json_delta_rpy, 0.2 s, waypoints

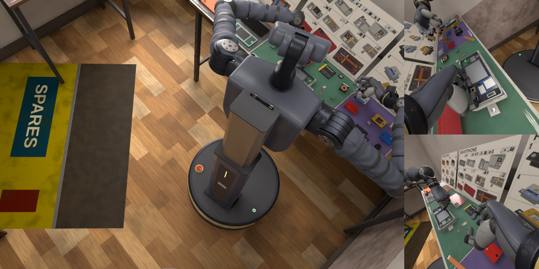R 431 -211 923, -30 72 -63, 92 38 0, 10, tips 17 29 106, 18 65 108, 7 43 74, -10 40 66, -21 39 59. L 448 65 830, -13 6 -99, 17 98 3, 7, tips 18 -31 106, 18 -62 108, 7 -43 70, -10 -41 61, -22 -40 56. Base. Camera -596 -141 2164, 33 22 -92, 62 -79 4

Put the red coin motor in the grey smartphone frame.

{"right": {"position": {"x": -0.1, "y": 0.1, "z": 0.2}, "rotation": {"roll": -0.3, "pitch": -0.1, "yaw": 0.3}, "thumb": {"thumb_x": 0.0, "thumb_y": 0.7, "thumb_z": 0.1}, "index": {"index_x": -0.8, "index_y": -0.5, "index_z": -0.1}, "middle": {"middle_x": 0.0, "middle_y": 0.1, "middle_z": -0.4}, "ring": {"ring_x": 0.0, "ring_y": 0.3, "ring_z": -0.4}, "little": {"little_x": -0.7, "little_y": 0.7, "little_z": -0.9}}, "left": {"position": {"x": -0.6, "y": 0.8, "z": -0.5}, "thumb": {"thumb_x": 0.0, "thumb_y": -1.0, "thumb_z": 0.0}, "index": {"index_x": -0.1, "index_y": -0.1, "index_z": -0.1}, "middle": {"middle_x": 0.0, "middle_y": -0.2, "middle_z": 2.4}, "ring": {"ring_x": 0.0, "ring_y": 0.0, "ring_z": 2.3}, "little": {"little_x": 1.0, "little_y": 1.1, "little_z": 3.1}}}
